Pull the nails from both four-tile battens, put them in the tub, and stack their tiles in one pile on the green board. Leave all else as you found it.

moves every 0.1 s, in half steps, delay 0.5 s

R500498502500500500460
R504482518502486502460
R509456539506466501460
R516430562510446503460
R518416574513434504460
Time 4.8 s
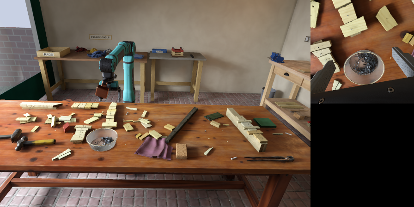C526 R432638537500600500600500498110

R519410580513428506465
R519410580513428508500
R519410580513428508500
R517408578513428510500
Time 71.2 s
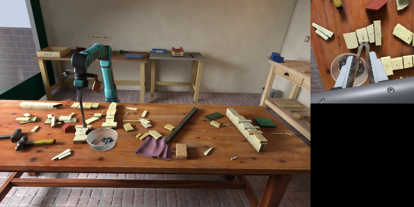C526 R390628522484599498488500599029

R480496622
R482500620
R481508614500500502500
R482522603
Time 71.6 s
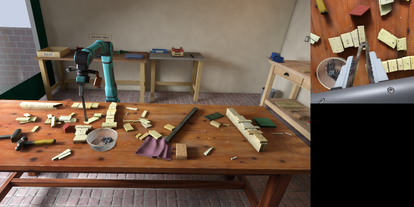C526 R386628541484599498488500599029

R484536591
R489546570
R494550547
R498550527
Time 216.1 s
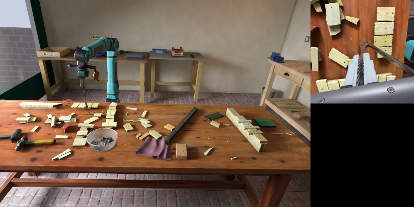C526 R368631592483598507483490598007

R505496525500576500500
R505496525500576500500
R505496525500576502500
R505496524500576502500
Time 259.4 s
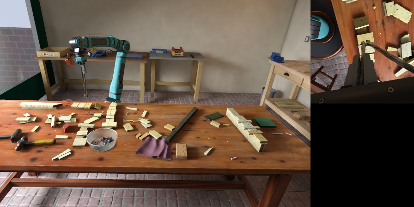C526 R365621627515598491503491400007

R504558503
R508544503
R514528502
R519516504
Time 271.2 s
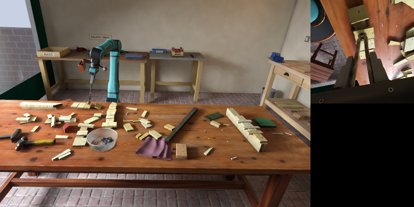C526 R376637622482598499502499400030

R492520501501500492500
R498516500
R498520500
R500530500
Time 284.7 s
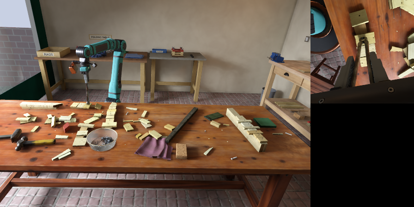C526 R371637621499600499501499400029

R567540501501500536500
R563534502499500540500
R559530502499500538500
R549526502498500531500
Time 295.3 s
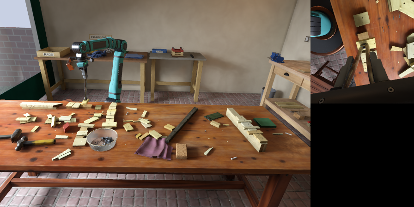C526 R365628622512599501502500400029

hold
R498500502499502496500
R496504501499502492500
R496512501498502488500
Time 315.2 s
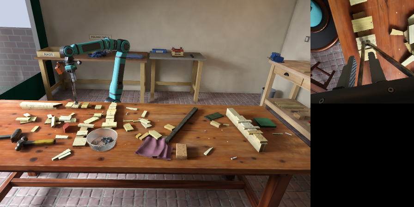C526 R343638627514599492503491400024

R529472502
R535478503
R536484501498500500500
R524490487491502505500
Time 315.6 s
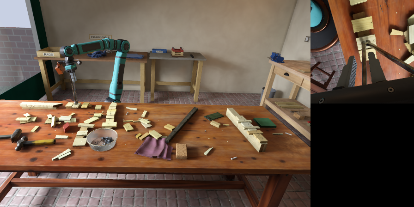C526 R343637627514599492503491400024

R512492472483504508516
R497492460476506513500
R486492457472506514540
R486492468477504511540
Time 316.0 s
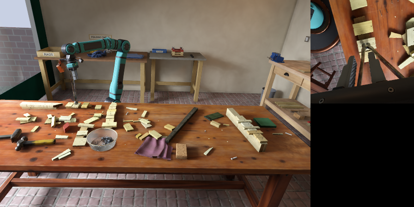C526 R347634627514599492503491400024

R491494481487502506540
R497496492494502503524
hold
hold
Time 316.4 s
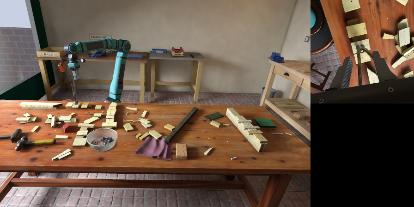C526 R349633623509598483502483401050

R496500503
R482504502
R468508502
R460508501
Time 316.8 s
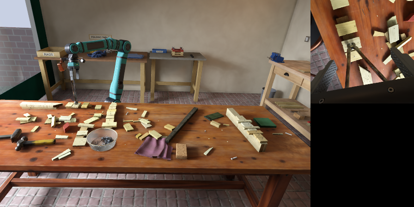C526 R347632619506597476501476403104

R462506503
R474504503
R486504504
hold
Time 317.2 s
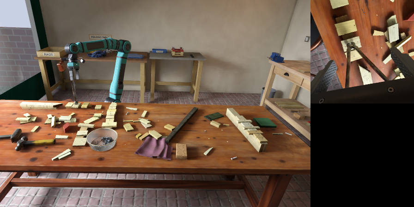C526 R346632619505597476501476403104

hold
hold
R500498502500500500460
R500498502500500500460
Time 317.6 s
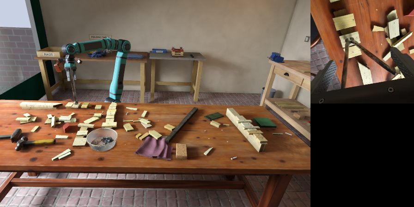C526 R341634619505597476501476403104

R500498502500500500460
R500498502500500500477
hold
hold
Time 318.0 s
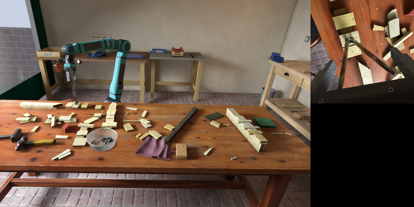C526 R340634619505597476501476403104

R500508502
R500524502
R500530502
R500526502
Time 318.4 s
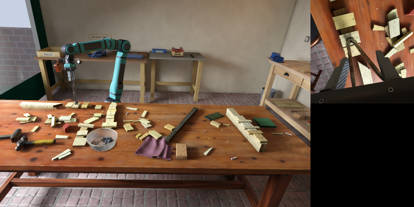C526 R340634619505597476501476403052

hold
hold
hold
R500522486512500500500
R500534474526500500497
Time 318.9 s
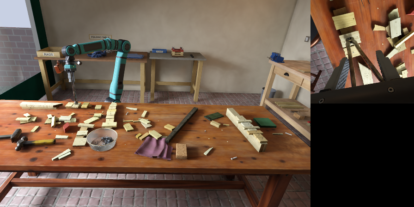C526 R340637619505597476501476403052

R500542474528500500500
R502550482520500501483
R515550492509500509500
R532548496503500520500
R546548496500498528500
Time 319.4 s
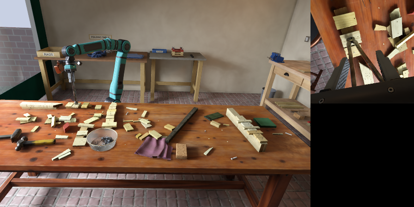C526 R341637619505598479501479402052

R554548495498498533500
R559550492497500539493
R559550492495500539504
R545548492496498531500
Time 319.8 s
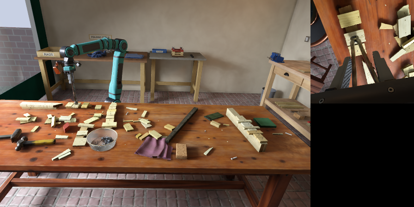C526 R341638617502600491501491400040

R521542493494498515500
R483530492495498491500
R453518492494498473500
R428514493494498456500
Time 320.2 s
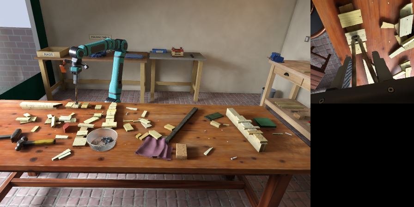C526 R350638617484598492502493400038

R412516494493498450500
R406520492493500448500
R406524492493500448500
R414528493494500454512
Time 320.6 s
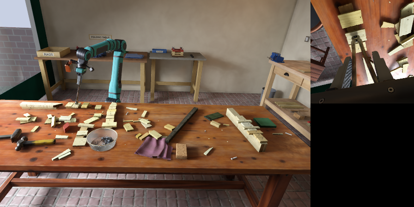C526 R354639617477597493503493400038

R439530494491500467500
R465528497492500483500
hold
R499524496
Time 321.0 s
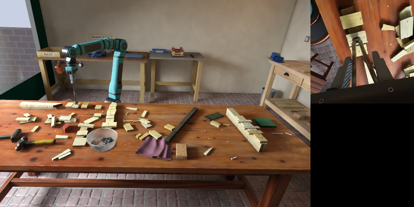C526 R342637617504600494501494400038

hold
hold
hold
R512524500497500504500
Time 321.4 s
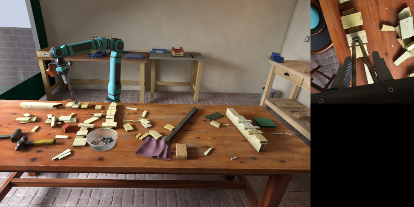C526 R332638617522597494500494400038

R538524501497500521500
R561526500496500533500
R559534502498500533500
R543544502499500522482
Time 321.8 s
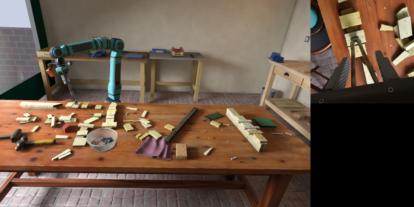C526 R332638616522597492500492400050

R534546499501500520500
R538546497499500524500
R548546496498500531500
R554546495497500535500
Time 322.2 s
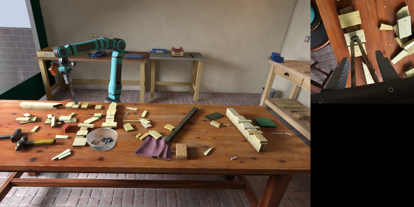C526 R337638616511599492500491400050

R560548494495500537493
R558548494495500537500
R544546494494498529500
R517540494496498513500
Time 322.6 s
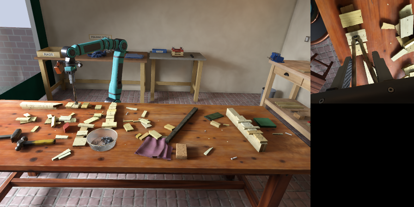C526 R345638617496600493502493400038

R481528492494498489500
R451518493496498468500
R426514492494498456506
R412516492493498450500
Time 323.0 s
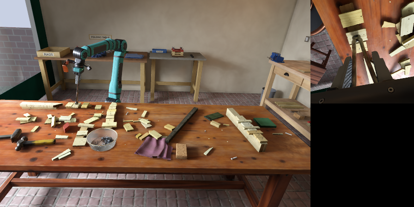C526 R353639618478597494502494400037

R404520495493500448500
R404524495493500448500
R415528495492500455512
R441530496492500469500
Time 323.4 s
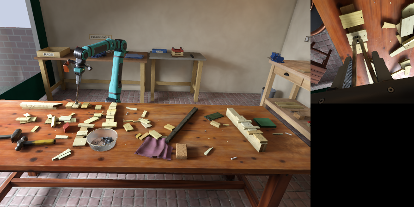C526 R352638618483598494502495400037

R480526499494500489500
R528524500496500515500
R557526500498500533500
R557534500498500531500
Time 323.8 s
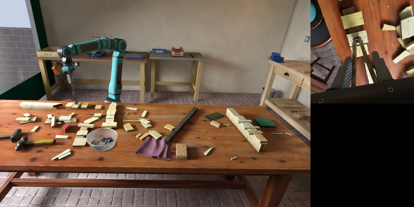C526 R336638617514599494500494400049

R540544501499500522482
R534546499499500520500
R538544497499500524500
R548544496496500531500
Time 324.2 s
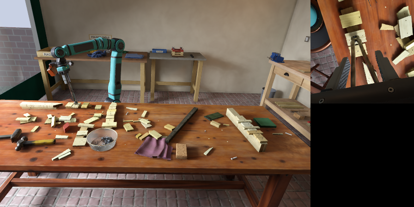C526 R335638617517598493500493400049

R556544494495500535500
R562548496495500539500
R558548494495498537500
R542544494496498527500
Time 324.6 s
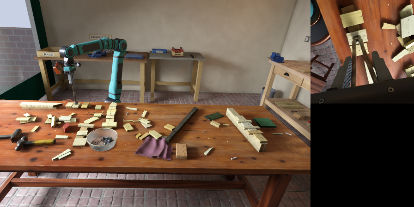C526 R342638618502600494501494400037

R513536494495498511500
R496500497498500500500
hold
hold
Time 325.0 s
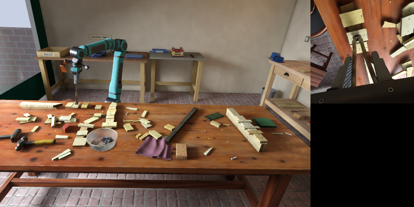C526 R351638618483598494502495400036

hold
hold
R489508495489496495509
R477512491486494488500
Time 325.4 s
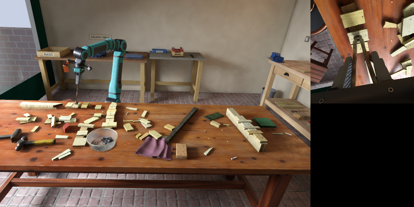C526 R353638618480598496502496400036

R462512491485494480500
R452514490488496473500
R448516491490498473500
R449518493490498473500
R455518492489498479500
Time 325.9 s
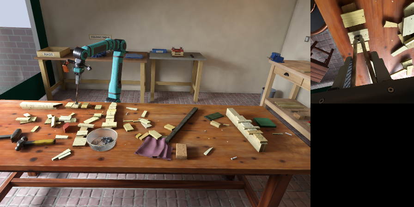C526 R352638618481598496502496400036

R465520493490500483510
R477520493
hold
hold
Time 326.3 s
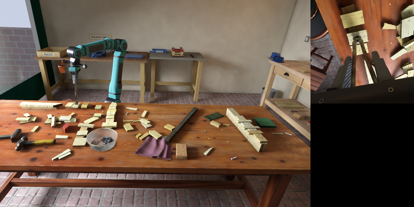C526 R347638617493600495502495400037

hold
R500522500502500500500
R499524504508500501497
R499522510510500501500
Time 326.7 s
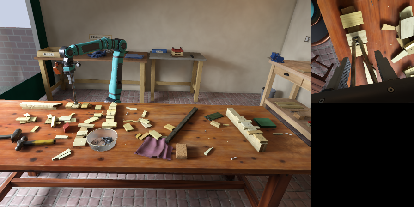C526 R341637617505600494502494400047

R498522518510500501497
R499522524
R500520528
R501520522
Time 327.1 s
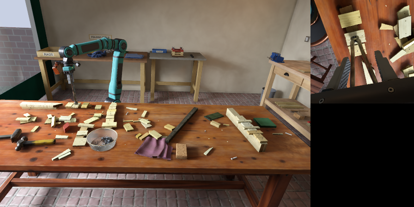C526 R340637616505600492502492400047

hold
hold
hold
hold
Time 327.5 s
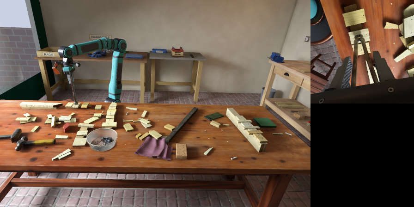C526 R340638619505600498502498400041

R500524498500500498494
R501530496500500498460
R505530495500500500500
R516532496499500506500
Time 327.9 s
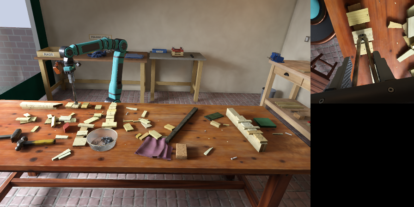C526 R340638621505600498502498400041

R536532497499500520500
R558534498497500535500
R573538500496500543500
R577542500496500545500
R558540498496500533500
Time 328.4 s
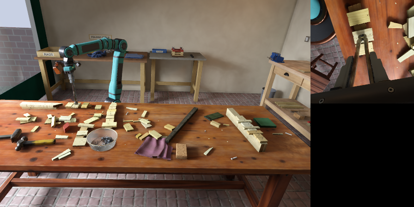C526 R340638621505600499502499400029

R532536498
R489524495499498496500
R451514497499498480500
R423510496499500466500
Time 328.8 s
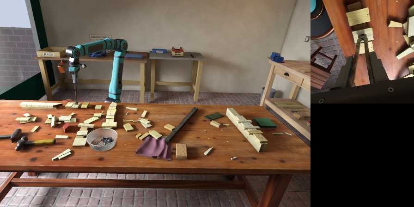C526 R348638621489599499502499400030

R407510496498500458500
R419514497499500462500
R445516497498500472510
R469518498498500482505
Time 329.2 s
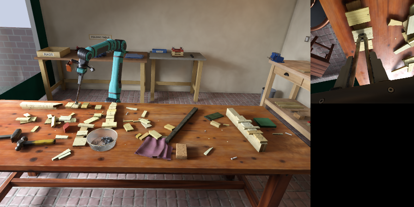C526 R355639622474596498502498400029

R488516500498500488500
R496516501497500492500
R498518500
R500522500498500498500
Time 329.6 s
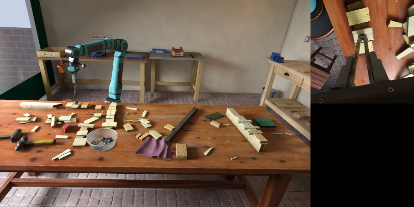C526 R344637621496600499502499400029

R500526500500500498465
R504528499500500502500
R510526499499500506500
R530528498496500519500
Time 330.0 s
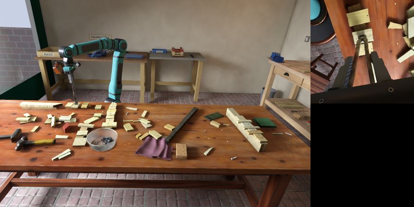C526 R340638621506600499502498400034

R552530499496500533500
R568532499496500543500
R575538500496500547500
R563538500497500539500
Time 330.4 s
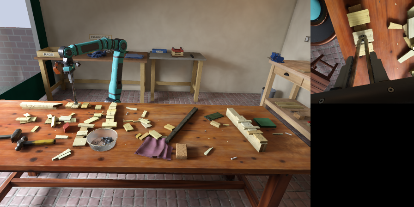C526 R340638621506600499502499400030

R540534499497500525500
R502526498499500504500
R461514497498498486500
R429508495498498470500
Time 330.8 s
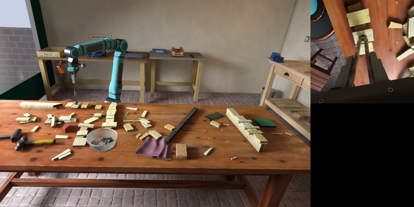C526 R347638621492600499502499400030

R409508496499498462500
R413510496499500462500
R435514497498500470500
R461518497497500480510
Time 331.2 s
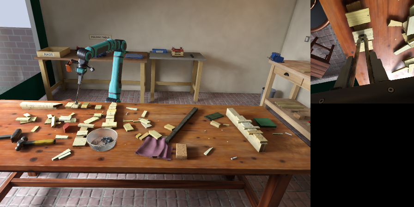C526 R355639621474597498502498400029

R482520498498500488505
R492518499497500492500
hold
R498520500
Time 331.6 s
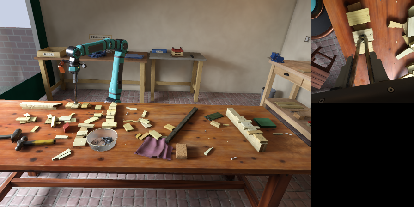C526 R345638621495600499502499400029

R500524500
R504526499500500502465
R508526499499500504500
R522526499498500512500
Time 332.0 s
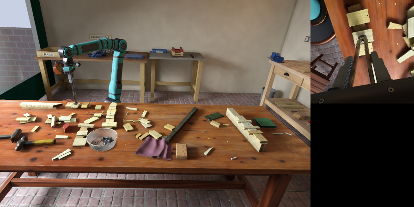C526 R340638621507600498502498400034

R544528500498500527500
R564530499497500539500
R577534500496500547500
R569536501498500543500
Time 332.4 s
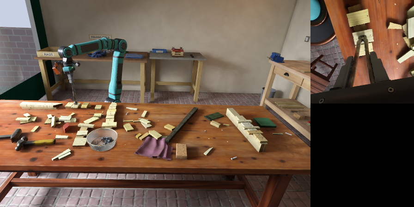C526 R340638621507600498502498400030

R546534500498500527500
R512526498497500508500
R469516498498500488500
R437508496499500474500
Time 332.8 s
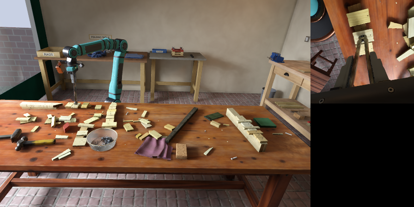C526 R347638621492600499502499400030

R413506496499500462500
R411510496501498462500
R433514497500498468500
R459518497499500478510
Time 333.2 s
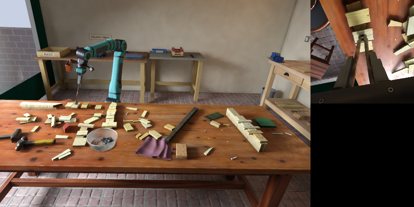C526 R354639621475597498502498400029

R482520498498500484505
R494516501498500488500
R498516500
hold
